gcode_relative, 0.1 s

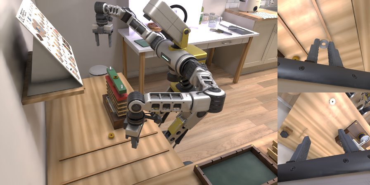R 421 -220 1098, 0 0 -100, -83 56 0, 67. L 462 414 905, 0 0 -100, 61 79 0, 22. Base. Camera 673 941 1539, -32 -76 -56, -93 38 2

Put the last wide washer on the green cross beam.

T2 G91 G1 X-0.7 Y-9.7 Z12.9 A0.1 B0.0 C-1.4 S12.6
